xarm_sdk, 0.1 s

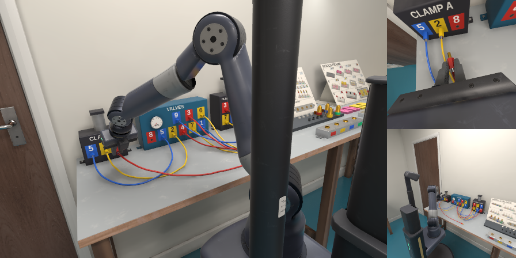R 523 294 84, 63 10 -77, 15 -99 0, 15. Base. Camera -256 366 398, 85 -42 -33, -47 -88 -7
arm.set_servo_cartesian([523.3, 294.3, 84.5, -179.7, -39.9, 8.5])
arm.set_gripper_position(113)
base.move(0.0, 0.0, 0.0)

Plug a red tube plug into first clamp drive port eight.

arm.set_servo_cartesian([570.4, 282.3, 66.9, -180.0, -40.0, 1.0])
arm.set_gripper_position(0)
base.move(-0.1, -0.1, 0.0)
